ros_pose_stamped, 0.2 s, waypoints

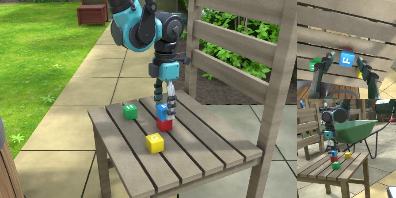R 347 616 502, 0 -1 -100, 93 -36 0, 72. Camera 860 65 920, -65 61 -45, 69 72 -2
pose: {position: {x: 0.3473, y: 0.6161, z: 0.5022}, orientation: {x: 0.825, y: 0.566, z: -0.004, w: 0.002}}
gripper: {position: 0.0718}

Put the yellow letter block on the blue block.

pose: {position: {x: 0.3491, y: 0.6138, z: 0.5216}, orientation: {x: 0.825, y: 0.566, z: -0.003, w: 0.001}}
